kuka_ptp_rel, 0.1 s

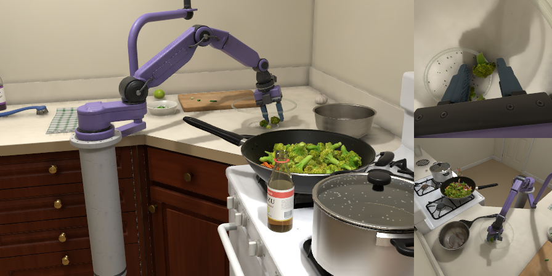R joints -53 -9 53 71 -7 43 136, 349 577 942, 19 18 -97, 91 34 24, 46. Camera 1167 -988 1463, -56 77 -32, 81 58 -3

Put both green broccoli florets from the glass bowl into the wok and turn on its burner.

PTP_REL {A1 -0.01, A2 0.01, A3 0.02, A4 -0.06, A5 -0.02, A6 0.01, A7 0.01}
GRIP(42.8)
